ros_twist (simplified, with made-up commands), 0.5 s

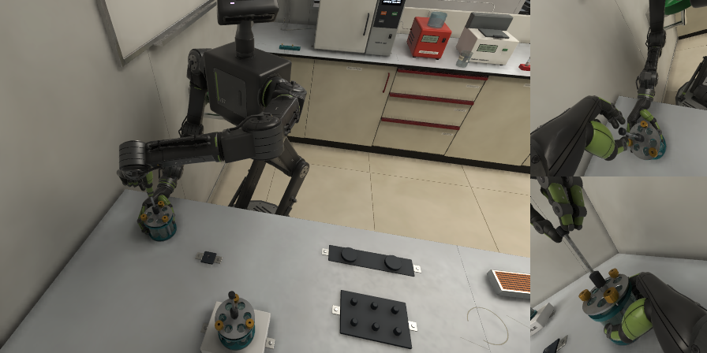R 515 86 37, 30 88 -36, 95 -28 12, 71, tips 15 11 124, 21 104 125, 4 91 126, -13 94 122, -27 93 108. L 515 84 202, 0 1 -100, 17 99 1, 22, tips 15 -29 124, 24 -66 125, 6 -65 125, -10 -40 63, -22 -40 57. Base. Camera 726 740 824, -54 -49 -69, -68 73 1

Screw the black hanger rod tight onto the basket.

right_twist: {linear: {x: 0.000, y: 0.001, z: 0.000}, angular: {x: 0.00, y: 0.00, z: 0.00}}
right_gripper: {position: 0.056}
right_thumb: {thumb_x: 0.000, thumb_y: 0.000, thumb_z: 0.000}
right_index: {index_x: 0.000, index_y: 0.000, index_z: 0.000}
right_middle: {middle_x: 0.000, middle_y: 0.000, middle_z: 0.000}
right_ring: {ring_x: 0.000, ring_y: 0.000, ring_z: 0.000}
right_little: {little_x: 0.000, little_y: 0.000, little_z: 0.000}
left_twist: {linear: {x: 0.000, y: -0.003, z: 0.002}, angular: {x: -0.02, y: -0.01, z: 1.52}}
left_gripper: {position: 0.022}
left_thumb: {thumb_x: 0.000, thumb_y: 0.000, thumb_z: 0.000}
left_index: {index_x: 0.000, index_y: 0.000, index_z: 0.000}
left_middle: {middle_x: 0.000, middle_y: 0.000, middle_z: 0.000}
left_ring: {ring_x: 0.000, ring_y: 0.000, ring_z: 0.003}
left_little: {little_x: 0.001, little_y: 0.002, little_z: 0.004}
cmd_vel: {linear: {x: 0.000, y: 0.000}, angular: {z: 0.000}}
